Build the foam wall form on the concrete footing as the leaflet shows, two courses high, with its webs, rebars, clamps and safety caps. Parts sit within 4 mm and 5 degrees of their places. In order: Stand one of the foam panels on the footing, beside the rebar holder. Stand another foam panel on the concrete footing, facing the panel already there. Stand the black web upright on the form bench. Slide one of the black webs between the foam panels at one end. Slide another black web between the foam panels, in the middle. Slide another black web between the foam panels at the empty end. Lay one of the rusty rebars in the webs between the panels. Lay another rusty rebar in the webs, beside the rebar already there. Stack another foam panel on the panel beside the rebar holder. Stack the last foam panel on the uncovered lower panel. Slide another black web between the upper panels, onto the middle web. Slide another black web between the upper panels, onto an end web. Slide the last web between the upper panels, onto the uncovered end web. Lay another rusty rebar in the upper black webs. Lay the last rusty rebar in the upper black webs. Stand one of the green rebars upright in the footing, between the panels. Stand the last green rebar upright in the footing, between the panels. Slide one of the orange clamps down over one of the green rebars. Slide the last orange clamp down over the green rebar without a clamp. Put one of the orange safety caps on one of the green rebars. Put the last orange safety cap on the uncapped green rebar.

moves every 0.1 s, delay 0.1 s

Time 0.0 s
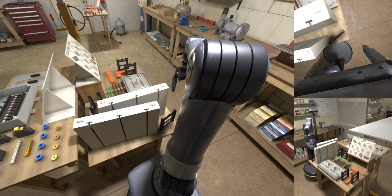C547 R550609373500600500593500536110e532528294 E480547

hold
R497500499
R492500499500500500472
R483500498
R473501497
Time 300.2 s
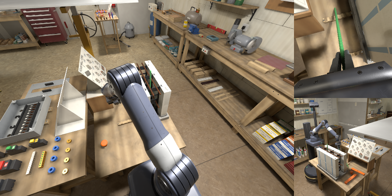C547 R445670404504593536593483532012e483561331 E480547

R489463536
R489466538
R489469538
R489473534
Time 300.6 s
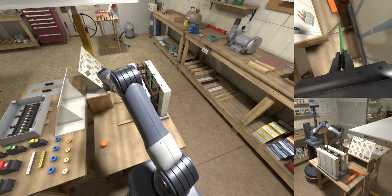C547 R439655420505593536593483532012e483568336 E480547

R491475529
R494470522
R496465515
R497464508
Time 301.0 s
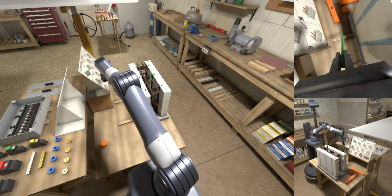C547 R436643430505593536593483532012e482575340 E480547

R499468504
R501475501
R501482500
R501490500
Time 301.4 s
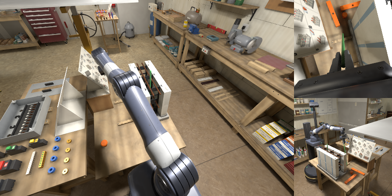C547 R435633431505593537593483532012e482575340 E480547

hold
hold
hold
R502494497501502500490
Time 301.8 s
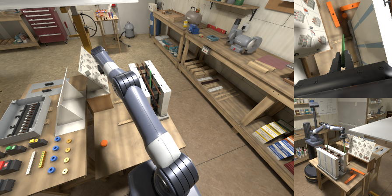C547 R435632432505593537593483532012e482575340 E480547

R504489494501504500500
R507482489499507501500
R509476486497510502500
R510472484496513503500
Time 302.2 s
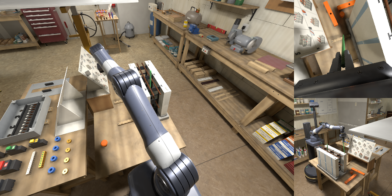C547 R438626427507594533596485522012e483571339 E480547

R510471482496516503500
R511471482495517503500
R510472483495517504500
R510473483496517504500
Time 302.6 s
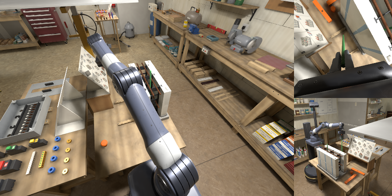C547 R442614420509597522600491499012e484569338 E480547

R509473483496517504500
R509474484496518505500
R509475485497517506500
R509474484497517506500
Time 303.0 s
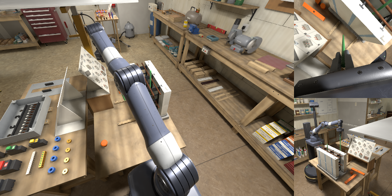C547 R445604413507599513596497473012e487564336 E480547

R508474484497517505500
R508475485497517505500
R508474484498517506500
R509473484498517507500
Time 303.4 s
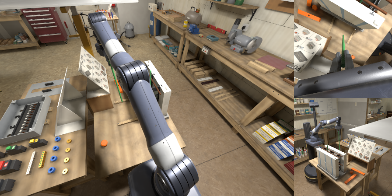C547 R448593406501600506586503449012e491558333 E480547

R509472484498517507500
R509471483499517506500
R509470483499517506500
R509471484500514506500
